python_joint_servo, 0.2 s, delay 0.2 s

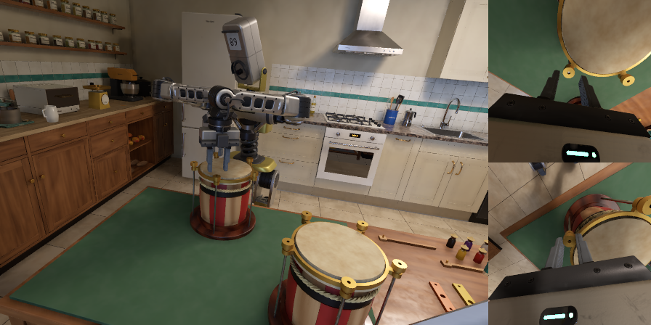R joints 102 13 -89 98 102 -92 -92, 382 17 246, 0 0 -100, 4 100 0, 24. L joints 104 17 -97 56 103 -95 -98, 566 123 270, 0 0 -100, -68 73 0, 38. Torso joints 475. Base. Camera 1212 464 572, -87 -34 -36, -40 91 8
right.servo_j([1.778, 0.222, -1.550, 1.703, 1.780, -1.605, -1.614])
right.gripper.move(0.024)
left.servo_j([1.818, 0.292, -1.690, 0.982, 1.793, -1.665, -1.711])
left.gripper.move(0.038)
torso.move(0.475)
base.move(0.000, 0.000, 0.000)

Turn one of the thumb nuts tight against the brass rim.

right.servo_j([1.835, 0.221, -1.618, 1.706, 1.825, -1.546, -0.656])
right.gripper.move(0.000)
left.servo_j([1.837, 0.314, -1.689, 1.013, 1.802, -1.675, -1.465])
left.gripper.move(0.041)
torso.move(0.476)
